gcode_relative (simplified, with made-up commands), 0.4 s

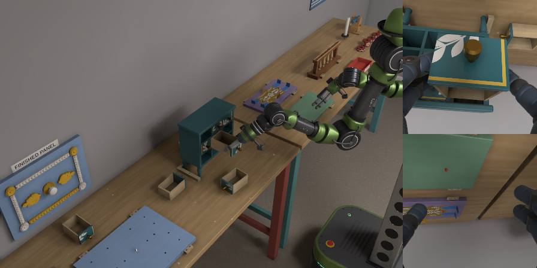R 425 -35 159, 54 25 -80, -29 95 10, 95, tips 0 -57 145, 12 55 147, -12 56 147. L 511 605 245, 64 -1 -77, 2 100 0, 64, tips 0 40 145, 12 -41 146, -12 -41 146. Base. Camera -263 1788 1375, 49 -62 -61, -79 -61 -2

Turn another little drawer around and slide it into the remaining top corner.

T1 G91 G1 X0.3 Y0.1 Z-0.3 A0.0 B0.0 C0.0 S95.5
T2 G91 G1 X9.8 Y1.6 Z0.0 A0.0 B-0.2 C-0.2 S49.8
